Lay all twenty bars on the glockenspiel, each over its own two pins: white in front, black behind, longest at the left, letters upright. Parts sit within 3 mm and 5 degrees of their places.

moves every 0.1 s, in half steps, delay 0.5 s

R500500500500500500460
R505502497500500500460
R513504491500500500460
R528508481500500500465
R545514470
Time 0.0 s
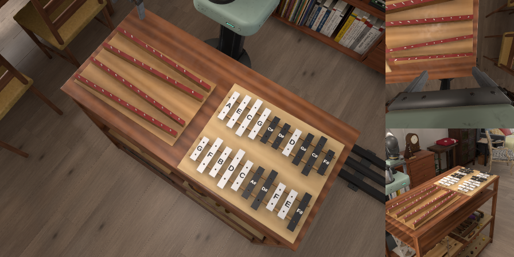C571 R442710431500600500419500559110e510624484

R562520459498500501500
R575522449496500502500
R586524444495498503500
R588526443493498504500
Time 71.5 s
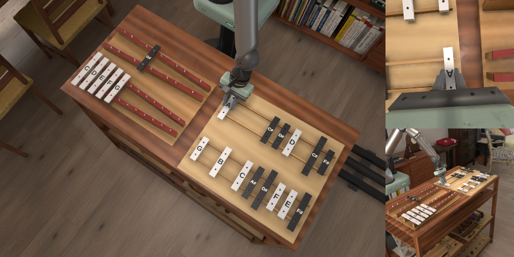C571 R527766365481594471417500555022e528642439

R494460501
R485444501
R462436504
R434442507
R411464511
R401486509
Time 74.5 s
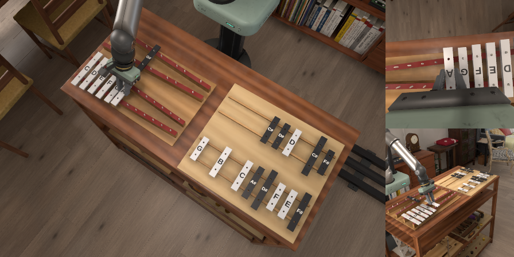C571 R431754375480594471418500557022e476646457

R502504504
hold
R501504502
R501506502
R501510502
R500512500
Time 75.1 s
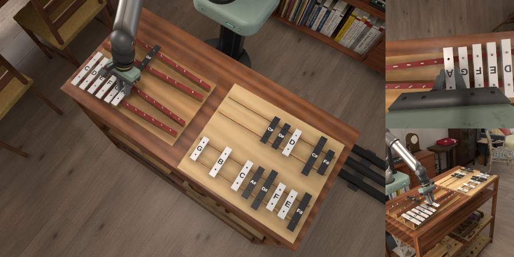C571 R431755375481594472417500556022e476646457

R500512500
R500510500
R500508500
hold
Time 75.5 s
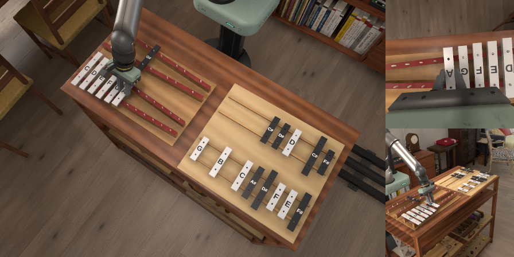C571 R431756376481594472417500556022e475646457

R500502500
hold
hold
hold
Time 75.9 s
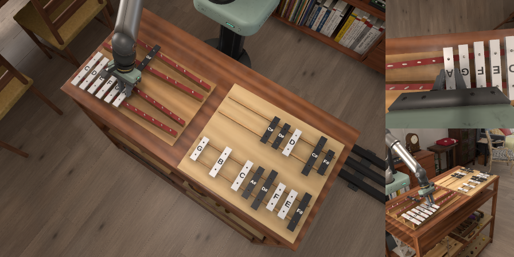C571 R431758376481594472417500556022e475647456

R500500500500500500510
R500500500500500500507
hold
hold
R500496500
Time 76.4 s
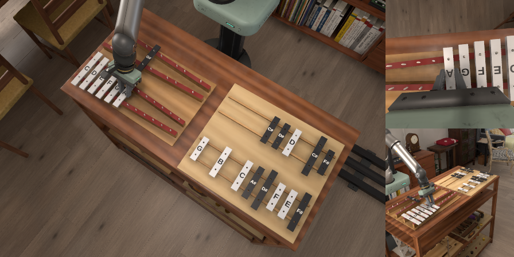C571 R431759376481594472417500556022e475648455

R500488500
R505476497
R511462492
R530460480500500500506
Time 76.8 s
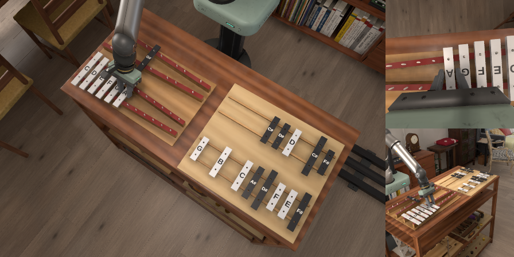C571 R431759376481594472417500556029e475648455

R552470466
R572482453
R580492447
R586498444e535502464
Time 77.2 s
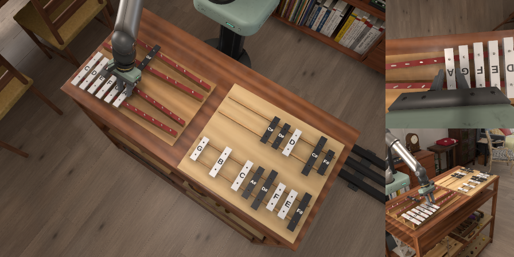C571 R432755375481594472417500556029e476646456

R586500444
R586500444
R588500443
R588500443
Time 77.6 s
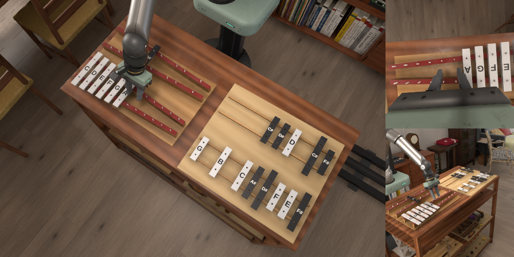C571 R444749367481594472417500556035e483643454

R585500442
R588502443
R588500443
R586500444
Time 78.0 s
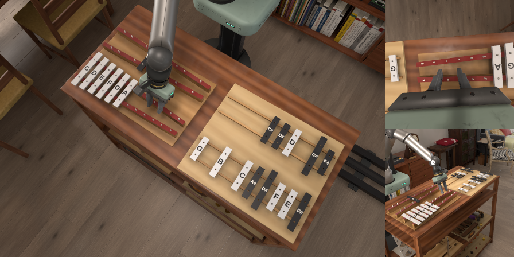C571 R463749355481594472417500556035e491644446

R586500444500498500500
R588502443e533532460
R585502442
R583504443
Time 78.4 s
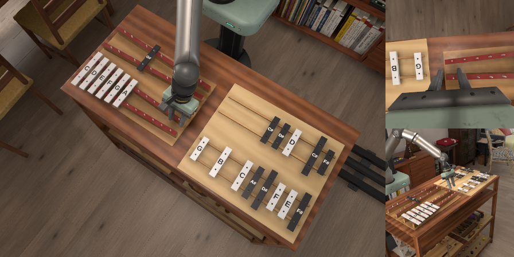C571 R482749342481594472417500556035e500647437

R581506444
R571512449
R550520458
R528522472
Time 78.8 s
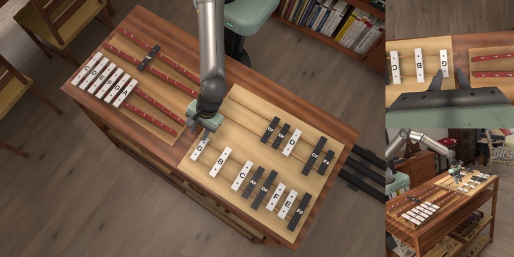C571 R502749329481594472417500555035e509653428

R510518484
R503512492
R501508497
R499504498
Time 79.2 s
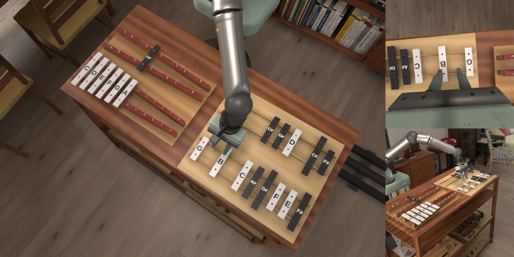C571 R518751318481594472417500555035e518662419

hold
hold
hold
R499508498
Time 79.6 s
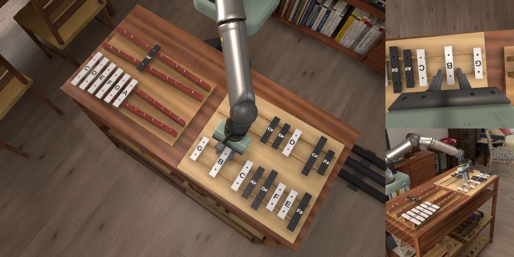C571 R520755314481594472417500555035e520668415

R495516496
R493530490
R491538487
R491538487
R493528490
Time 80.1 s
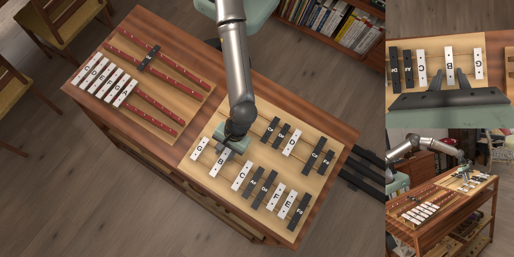C571 R520755314481594472417500555035e520668415

R495518496
R499510498
hold
hold
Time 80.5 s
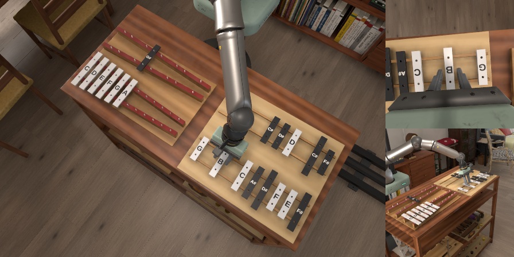C571 R519762312481594472417500555035e520673412

R500500500500502500478
hold
hold
hold
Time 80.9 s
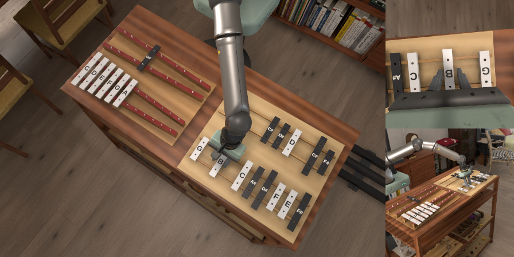C571 R518766311481594472417500555035e519676411

hold
hold
R500492500
R500478500
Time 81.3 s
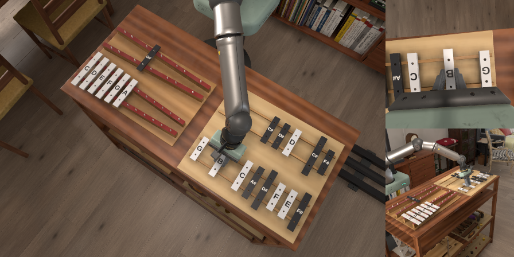C571 R518766311481594472417500556022e520676411

R496456502
R489442508
R467436524
R445442542
R427462554e452440546
R419486561
R415498562
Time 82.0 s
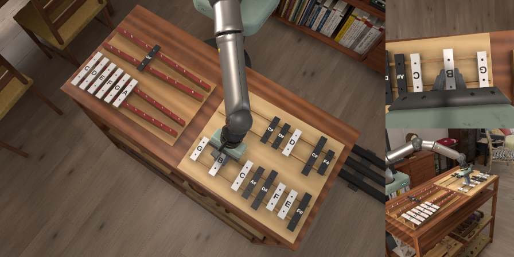C571 R517761311481594472417500556022e519674412

R415498562
R414498563
R414500565
R414500565
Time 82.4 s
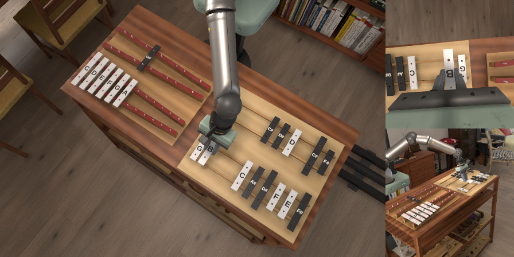C571 R506749319481594471417500556022e513661420

R414500563
R413500563
R416500564
R416500564
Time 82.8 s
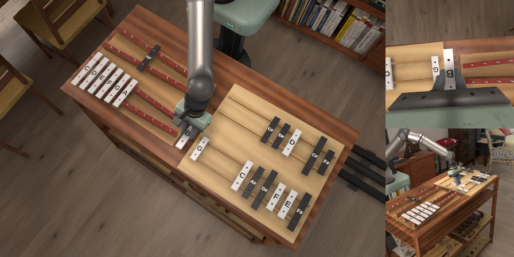C571 R488749333481594471417500556022e503652430

R415500562
R415502562e455494544
R419504561
R435510548
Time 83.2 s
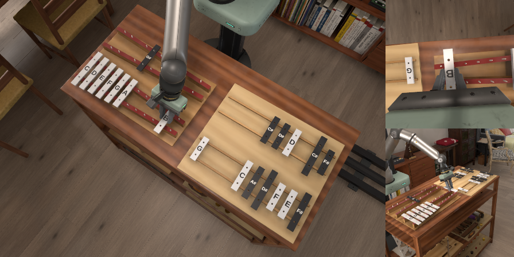C571 R469749347481594472417500556022e495647440

R454514533
R472516519
R486516512
R496512505
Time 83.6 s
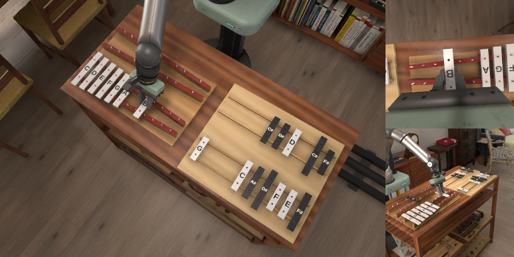C571 R450749361481594472417500556022e486644449

R498508501
hold
R502502499
hold
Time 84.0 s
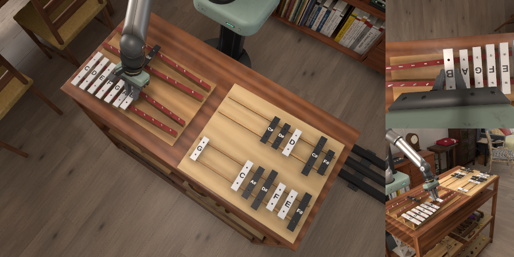C571 R439752369481594472417500556022e480645454

hold
hold
R500502500
R501504502
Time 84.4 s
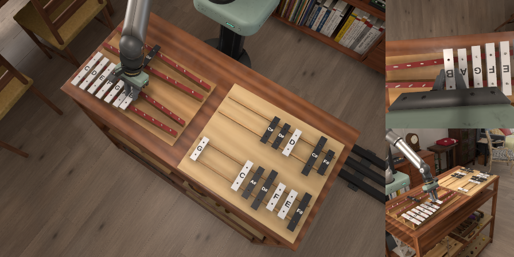C571 R438754370481594472417500556022e479646453

R501506502
R501506502
R500508500
R500510500500502500500
R500510500
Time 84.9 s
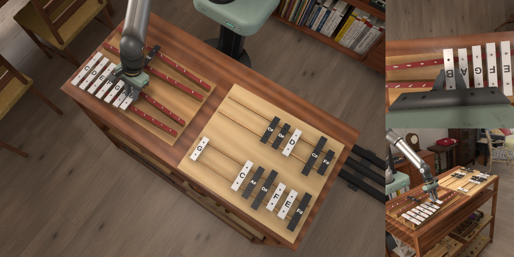C571 R438754370481594472417500556022e479646453

R500512500
R500512500
R502510499
R502506499
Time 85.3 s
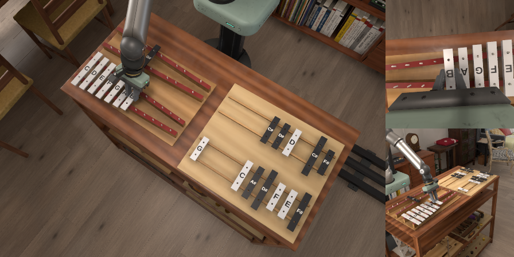C571 R439756370481594472417500556022e479646453

R500504500
hold
hold
hold
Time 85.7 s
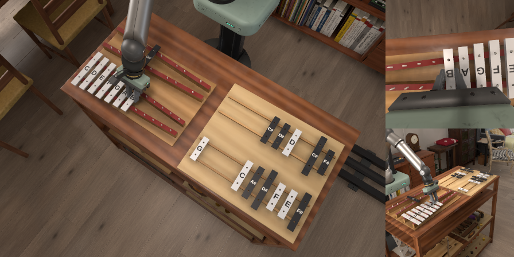C571 R439759370481594472418500557022e479647451

R500500500500500500510
R500500500500500500507
hold
hold
R500494500
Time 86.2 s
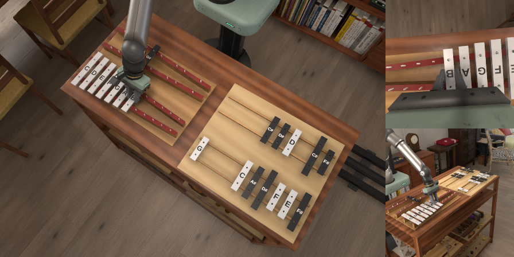C571 R439759370481594472418500557022e479647451

R500486500
R506474499
R519462497
R543460491500500500506
R572468487
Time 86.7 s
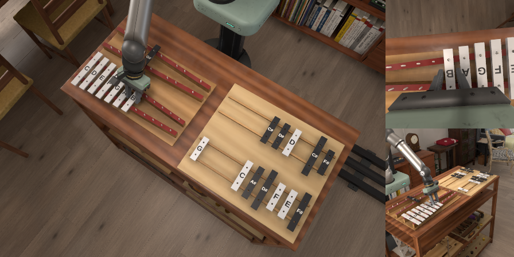C571 R439759370481594472418500557032e479647451

R594482482
R604494479
R606500478
R607500480
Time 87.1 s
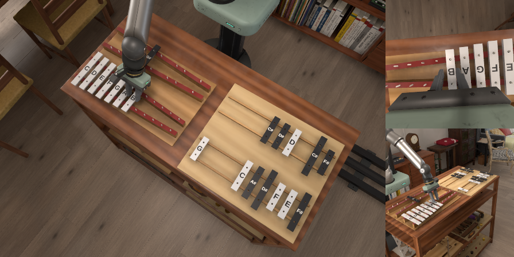C571 R440754370481594472418500557029e481645453

R609500479500498500500e547492487
R609500479
R609500479
R609500479
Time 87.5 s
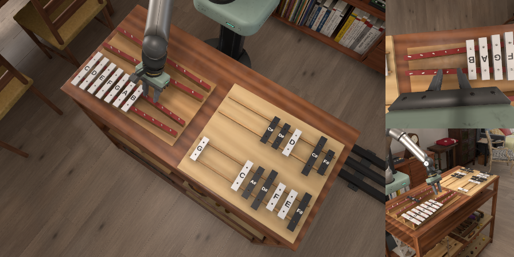C571 R460749366481594472418500557035e492640451

R609500479
R607500480
R608500477
R608500477
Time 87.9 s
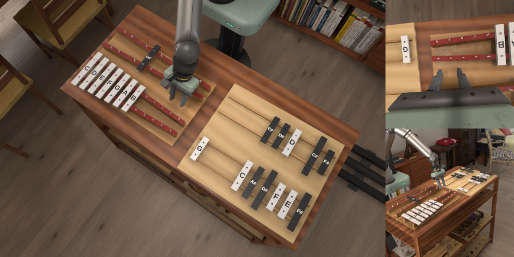C571 R483749362481594472417500556035e504638448

R609502479
R609500479500498500500
R607500480e539518475
R607500480
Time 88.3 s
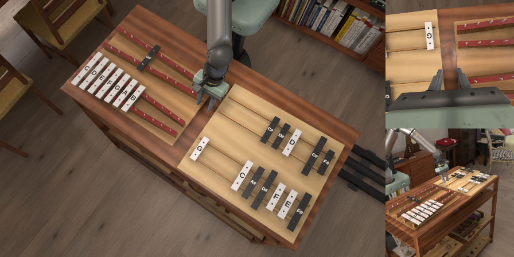C571 R507749357481594472417500556035e515638444

R606502478
R608504477
R594512478
R573522480
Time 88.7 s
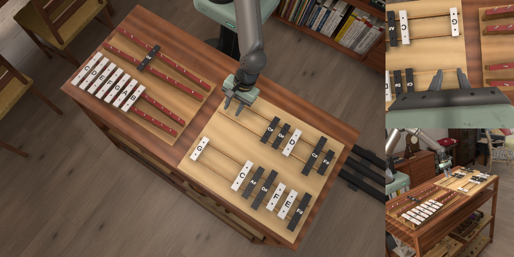C571 R531749352481594472417500556035e526641440

R547524482
R521520489
R505514493
R500508496
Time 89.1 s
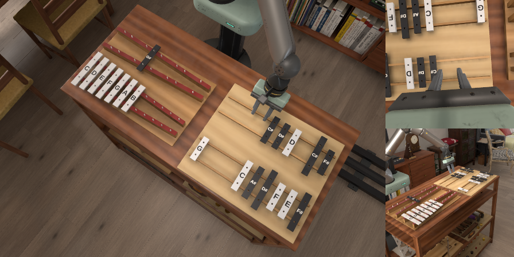C571 R555750347481594472417500556035e536646434

R499504498
hold
R500502500
hold
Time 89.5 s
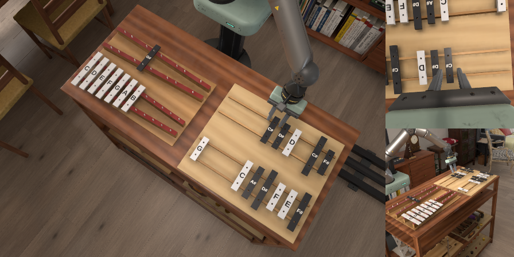C571 R566754344481594472417500556035e542652429

hold
R499506498
R495516496
R493530490
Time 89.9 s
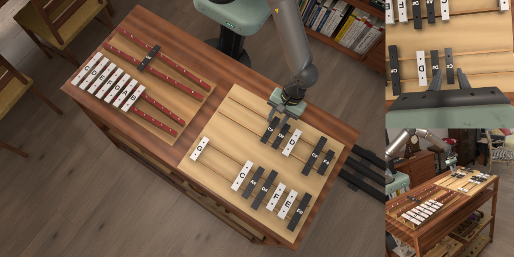C571 R566755343481594472417500556035e542653428

R492538489
R494536489
R495528491
R497518495
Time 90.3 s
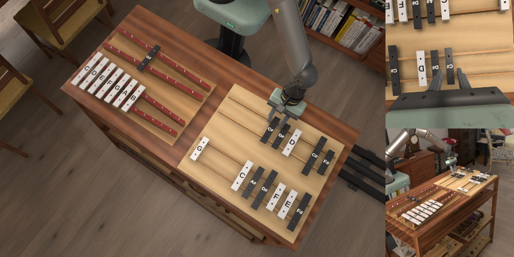C571 R566756343481594471417500556035e542653428

R496510497
hold
hold
R500500500500500500478
